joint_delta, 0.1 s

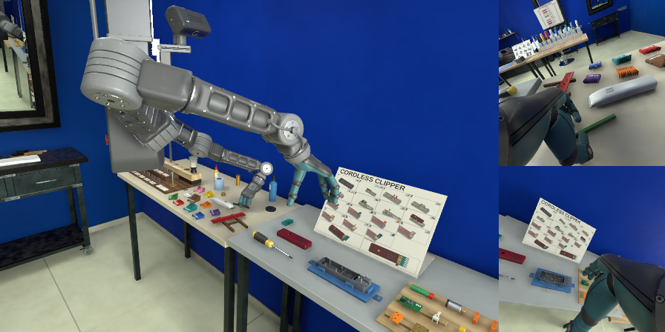R joints 38 126 -49 124 106 -34 8, 392 -509 1217, 0 0 -100, 100 0 0, 96, tips 15 -12 123, 21 106 124, 4 106 125, -13 107 122. L joints 51 14 -57 37 75 -103 -122, 500 206 866, -14 17 -98, 80 60 -1, 12, tips 18 -28 106, 18 -66 108, 6 -43 74, -10 -40 67. Torso joints 497. Base. Camera -50 -1126 1534, 38 88 -30, 92 -39 3

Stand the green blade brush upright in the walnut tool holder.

L502491498479496507489499t500500500i500500500m500500500r500500500 B500500500
